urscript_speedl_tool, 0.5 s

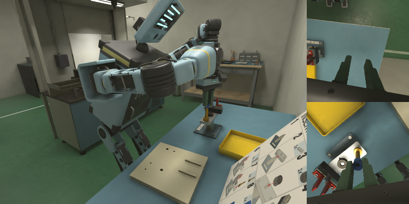R 238 263 676, 0 100 1, -88 0 -47, 19. L 347 120 1002, 0 100 1, 68 -1 74, 28. Base. Camera 434, -1 34 94, 100 4 0

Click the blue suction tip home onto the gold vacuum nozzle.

speedl(in_tool([0.000, 0.000, 0.024, 0.00, 0.00, 0.00]), a=5) # right
rq_move(228) # right
speedl(in_tool([0.000, 0.000, 0.000, 0.00, 0.00, 0.00]), a=5) # left
rq_move(189) # left
set_base([0.000, 0.000, 0.000])
